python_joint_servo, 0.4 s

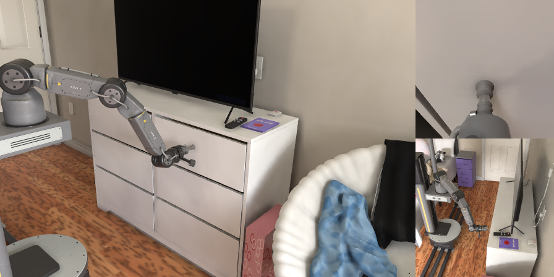R joints 41 95 4 60 -45 -69 104, 661 -317 118, 100 0 0, 0 -1 -100, 0. Torso joints 470. Camera -476 -1343 747, 72 60 -36, 65 -76 3
arm.servo_j([0.711, 1.650, 0.070, 1.041, -0.781, -1.196, 1.821])
arm.gripper.move(0.000)
torso.move(0.470)

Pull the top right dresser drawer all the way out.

arm.servo_j([0.792, 1.562, 0.033, 1.317, -0.813, -1.368, 1.728])
